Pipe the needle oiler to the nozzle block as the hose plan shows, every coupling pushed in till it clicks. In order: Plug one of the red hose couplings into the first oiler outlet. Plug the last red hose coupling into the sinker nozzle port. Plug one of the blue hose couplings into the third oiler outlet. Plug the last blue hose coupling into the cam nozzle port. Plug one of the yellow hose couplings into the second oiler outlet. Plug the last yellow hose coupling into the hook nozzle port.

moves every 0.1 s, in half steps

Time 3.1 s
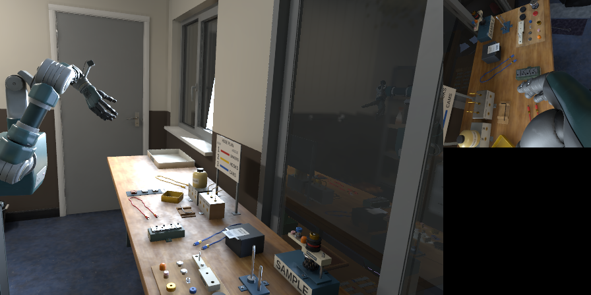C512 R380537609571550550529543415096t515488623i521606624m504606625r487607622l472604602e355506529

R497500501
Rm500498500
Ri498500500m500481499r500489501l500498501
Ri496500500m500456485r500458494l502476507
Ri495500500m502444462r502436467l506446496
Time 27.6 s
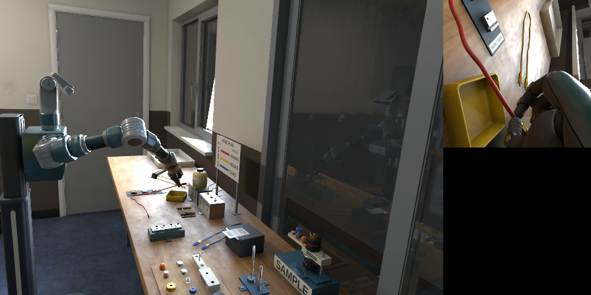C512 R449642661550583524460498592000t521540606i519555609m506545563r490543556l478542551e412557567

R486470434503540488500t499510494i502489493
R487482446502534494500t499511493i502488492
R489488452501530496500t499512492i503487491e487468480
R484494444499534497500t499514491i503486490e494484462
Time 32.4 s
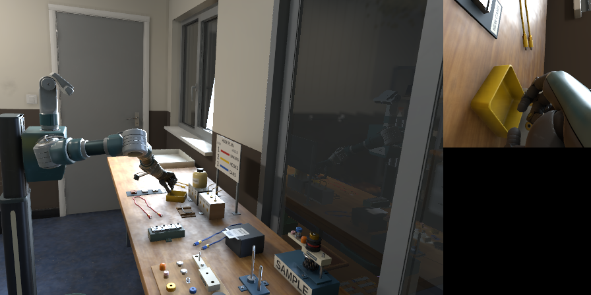C512 R441649654557582494511500599013t517528606i517566608m507544575r490540566l478539559e415567562

hold
hold
hold
R497512501
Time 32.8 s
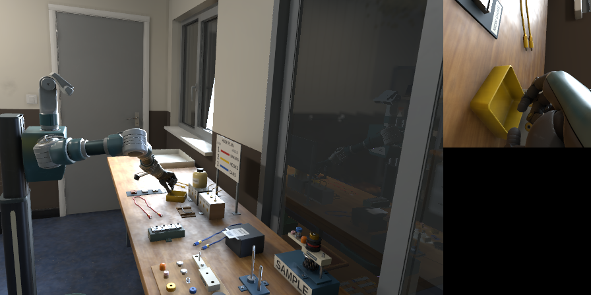C512 R442649655557582494510500600013t517528606i517566608m507544575r490540566l478539559e415567562

R497524501
R497534501
R499534502
R497532501e503524507
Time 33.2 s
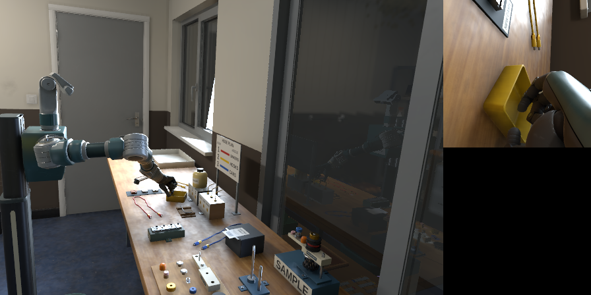C512 R441655655557582494510500600013t517528606i517566608m507544575r490540566l478539559e416573563

R497524501e502518508
R497514501e501508503
hold
hold
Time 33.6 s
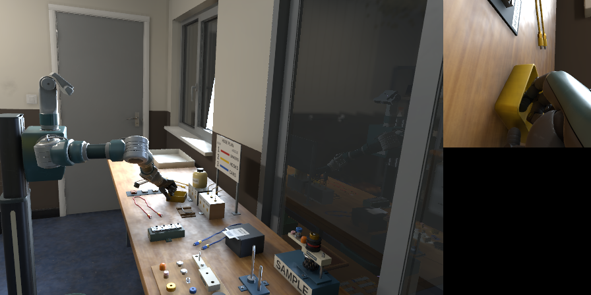C512 R442660655557582494510500600013t517528606i517566608m507544575r490540566l478539559e416575563

Rt500503500i500497500
Rt500505500i501495500
Ri501495500
Ri501495500
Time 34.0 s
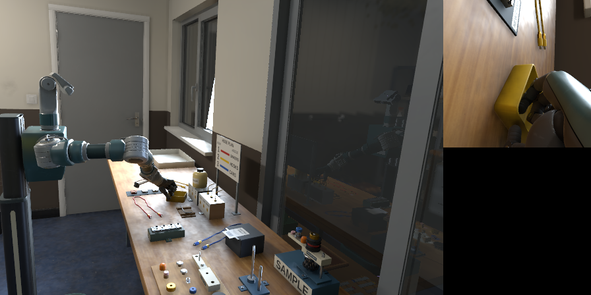C512 R442659655557582494510500600007t517531606i518562608m507544575r490540566l478539559e416574563

Ri500495500
Rt500501500i500495500
Rt500502500i500495500
Rt500503500i501495500
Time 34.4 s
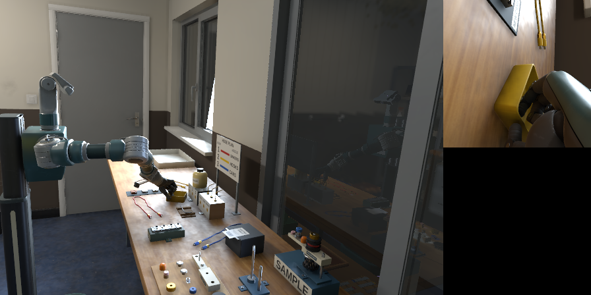C512 R442659655557582494510500600002t517533606i518557608m507544575r490540566l478539559e416574563

Rt500504500i501495500
Ri501496499
Rt500503500
Rt500499499
Rt500501498i500497498m500500499r500500499
Rt501504497i501494497m500500497r500500497l501501498
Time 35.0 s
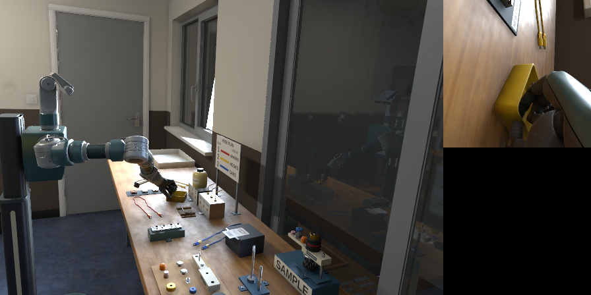C512 R442659655557582494510500600000t517536606i519552608m507544574r490540566l478539559e416575563

R496498499t501506497i501494497l501501497
R485498497500502500500m500500497r500500497
R476498493501506498500t501507497i501494497m500500497r500500497l501500498
R464500489500508500500m500500497r500500497l500500498
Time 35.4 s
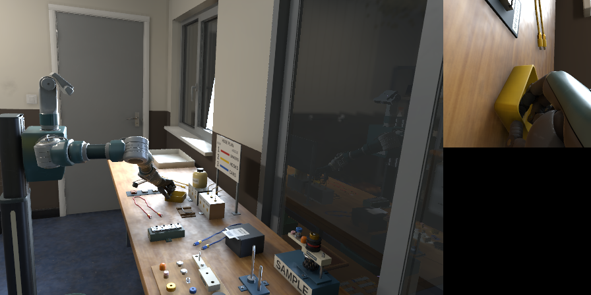C512 R439659654557582493512500599000t518537606i520551608m507544571r490540562l479540556e416575563

R459500485500508500500m500500497r500500497l500500498
R457498486498508499500t500507497i500493496m500500497r500500497l500500498
R457498486498508499500
R462500489500506500500m500500497r500501497l500501498e499502504
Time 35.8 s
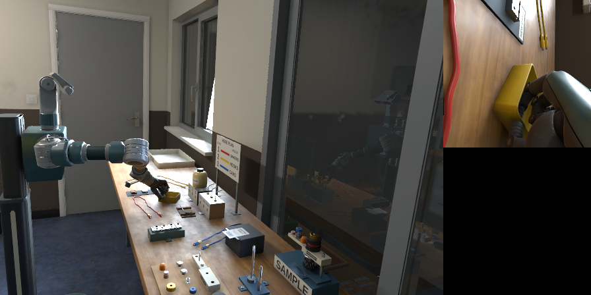C512 R431659651557582490518500598000t518537606i521551608m507544567r490540559l479540554e416577562

R471500490500506500500
R482500495m500500497l500501498
hold
Rm500501498r499501499l500501499
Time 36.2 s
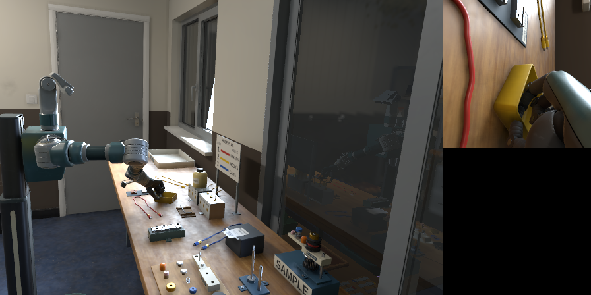C512 R427659649556582489521500598000t518537606i520551608m507544563r490541557l478541551e416577562

hold
Rt500505498i500495497
R497498501t500502499i500498499r501500500
Rt500499500i500501500m500499501l500499500
Rt500498500
Rt500498500i500502500r500499500
Rt500497500i500502500
Rt500495500i500507500m500500502r500499502l501500501
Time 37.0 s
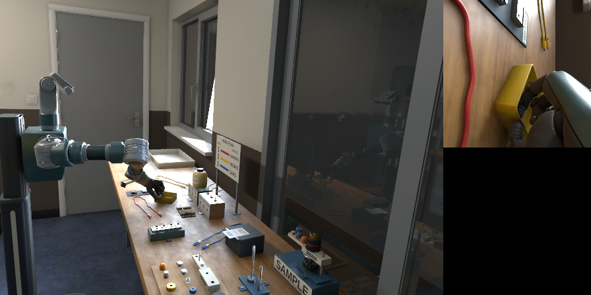C512 R427659649556582488520500598000t518534606i520553608m507544564r491541556l478541551e416577562

Rt500495500i499510500m500499506r499500504l501499503
Rt500497500i498508500m500500506r499501505
Rt500501500m500500506r499500506l500499506
R497498501m500500505
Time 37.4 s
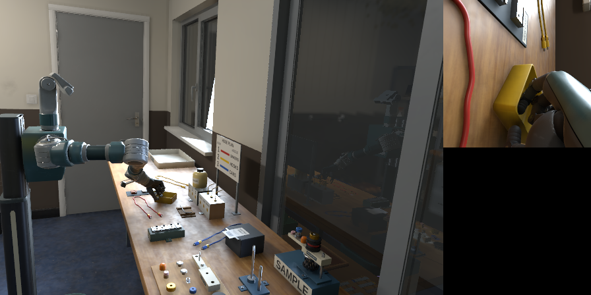C512 R427659649556582488520500598008t518530606i519562608m507543569r490541560l479540554e416577562

R494486498r500499504
R489470495r500500502l500500502
R485454486502504501500r500500502
R488448471503512502500m499500501l501500501
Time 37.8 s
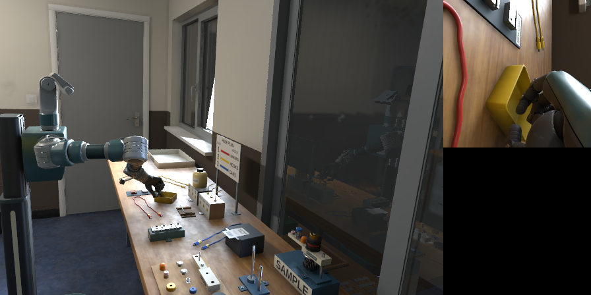C512 R425654647556582488521499598006t518532606i518562608m507543573r490540565l478539559e416573560

R501466441508530506500e498484448
R517490413511546505500e497502438
R524502398507554504500e495512442
R523504400501556503500e495514453
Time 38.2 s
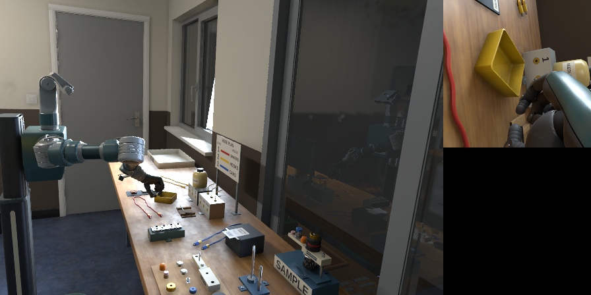C512 R428650630548585478549494587006t518532606i518562608m506543574r490540566l479539559e415572548

R519510412494552501500e497510472
R515516426490546501500e499508490
R512518446488534500500
R507514464491522499500
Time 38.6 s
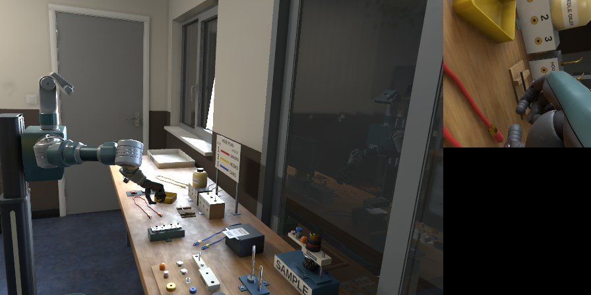C512 R431652614538584462574498568006t518532606i518562608m506543574r490540566l479539559e415574544

R502506482494512498500
R499502494
R499500502
hold
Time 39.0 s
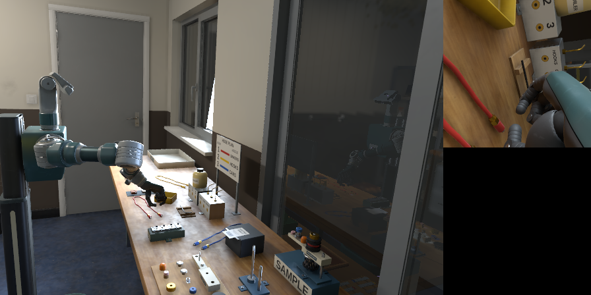C512 R432654610535583456578500562006t518532606i518562608m506543574r490540566l479539559e415575544

hold
hold
R498512503
R497528505498500499500
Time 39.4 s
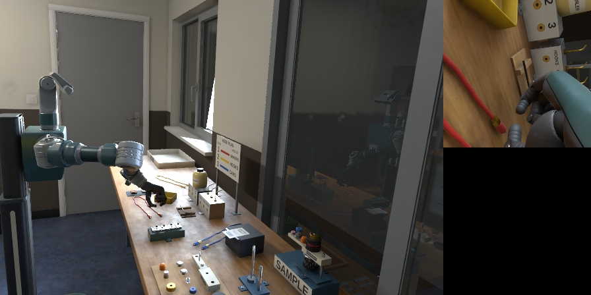C512 R432654610535583456578500562006t518532606i518562608m506543574r490540566l479539559e415576544

R496540507
R496542507498500499500e504522519
R496538502
R497528501
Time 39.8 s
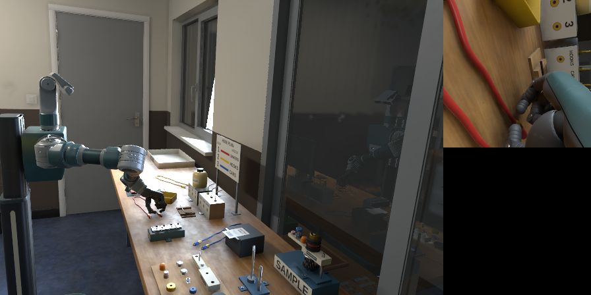C512 R432664611535582455578500562006t518532606i518562608m506543574r490540566l479539559e416581548

R497514501
hold
hold
Rt500502501i500498501
Rt500505500i500496500
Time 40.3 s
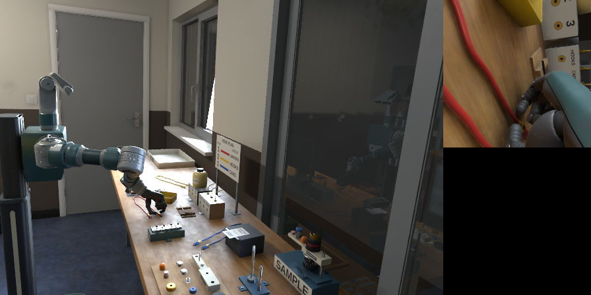C512 R432664612536582456579499562004t517533606i518561607m506543574r490540566l479539559e416582549

hold
Ri500495500
hold
Ri500496500
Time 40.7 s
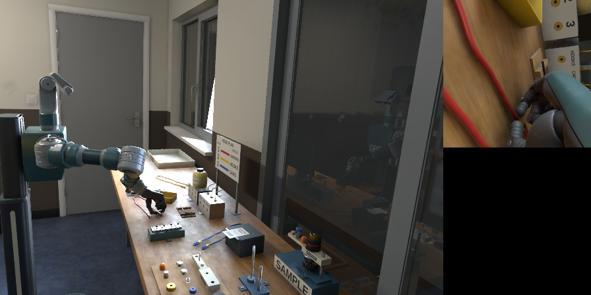C512 R432664612536582456579499562000t517537606i518558607m506543574r490540566l479539559e416582549

Rt500496500i500496500
hold
Ri500496501
Ri500496501
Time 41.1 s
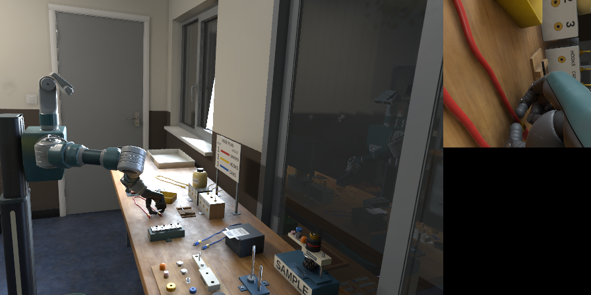C512 R432664612536582456578499562001t517533606i519556607m506543574r490540566l479539559e416582549

hold
Ri500496500
Ri500495500
hold
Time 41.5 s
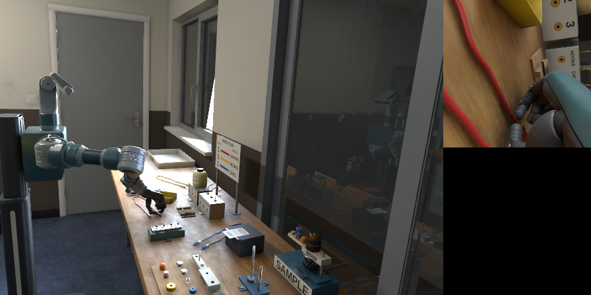C512 R432664612536582456578499562000t517533606i519553607m506543574r490540566l479539559e416582549

Ri500496500
Rt500501500i500500501
Rt501504499i501498499m500501499r500500499
Rt501506498i501496498m500500497r500500497l500500497
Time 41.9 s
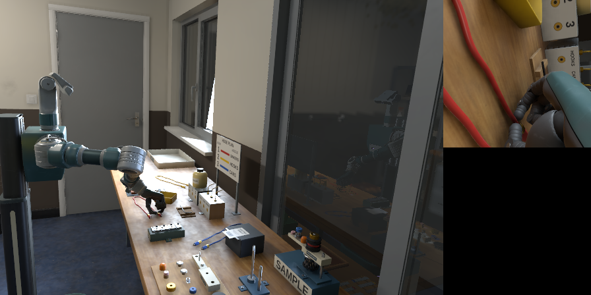C512 R432664612536582456579499562000t518534606i519553607m506543573r490540566l479539559e416582549

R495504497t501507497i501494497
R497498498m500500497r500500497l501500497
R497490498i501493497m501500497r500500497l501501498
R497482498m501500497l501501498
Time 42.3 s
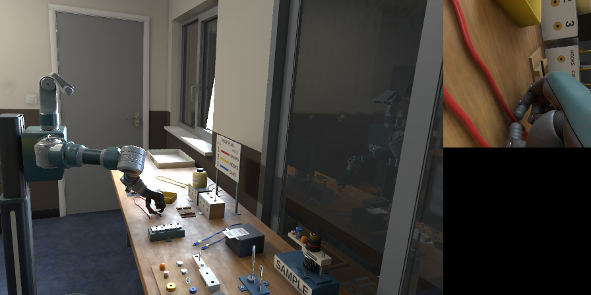C512 R432663611535582455578500562000t517534607i519553608m506543570r490540562l479540556e416581548

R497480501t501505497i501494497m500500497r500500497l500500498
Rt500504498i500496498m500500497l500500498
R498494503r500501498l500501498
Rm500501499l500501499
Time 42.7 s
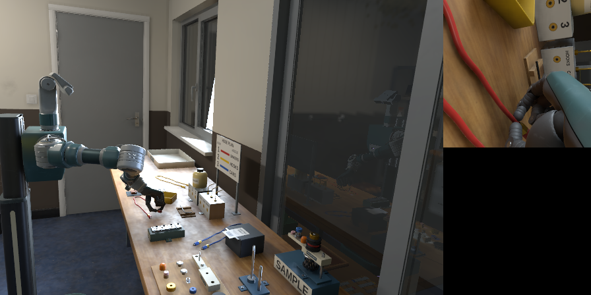C512 R432661612535582455578500562000t517534607i519552608m507543566r490541559l479541553e416580548

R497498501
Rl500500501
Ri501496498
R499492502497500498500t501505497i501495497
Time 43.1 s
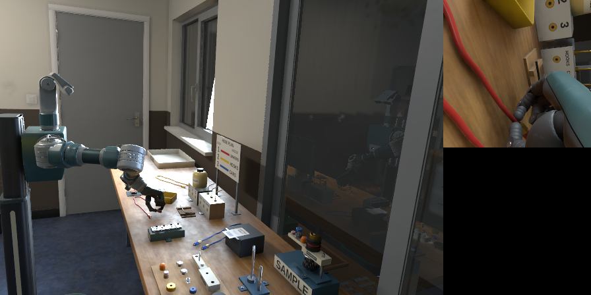C512 R432661611536582455578500562000t517534607i519552608m507544566r490541559l478541554e416580547

R498476503493500496500t501507496i502493496m500500499r500501499l500500499
R499454509488496490500i501493496m500501498r500501498l500501498e501470520
R500432514481490485500e499456531
R503414524475484479500t500507497m500501498r500501498e497442537
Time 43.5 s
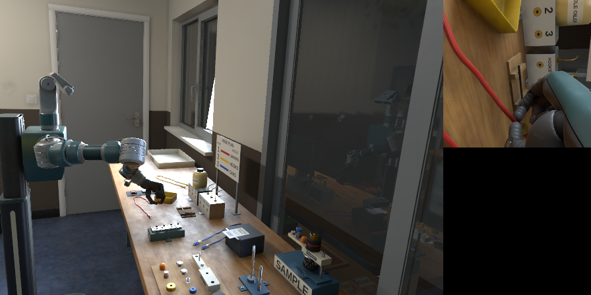C512 R433649613545573449575500566000t518535606i519551608m507545564r490542557l478542552e416574552

R506398535472478474500l500500499e493432543
R506392545468470472500e489428543
R504398555472464474500m500500499e484430535
R504410563476458475500e481436528
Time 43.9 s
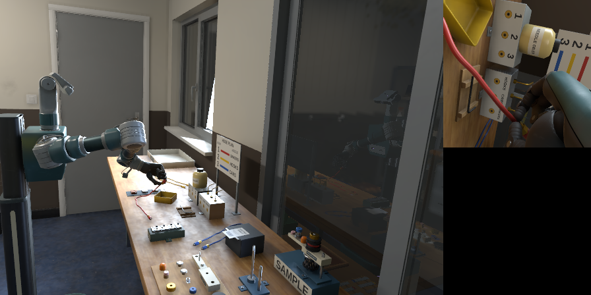C512 R435626624570551449558502582000t518535607i519551608m507545563r490543556l478542551e413559561

R504420567482454476500e480442516
R503434572486452481500t501508496i502493496e482454505
R504450577490450486500t501510495i502491495e488468497
R507472581494448491500t501511494i501490493e494482491
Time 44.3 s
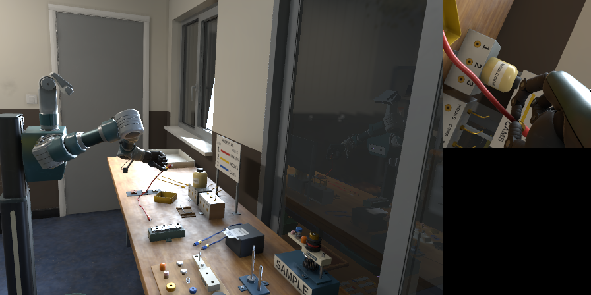C512 R437613640590536474526506597000t518535607i522551608m507545563r490543556l478542551e410549563

R508494582497446498500t500513493i498490493e500500488
R510520579497446508500t501514493i502488492e507518486
R515548572496450517500t502515492i503487491e514532485
R520570564495454526500e516542494
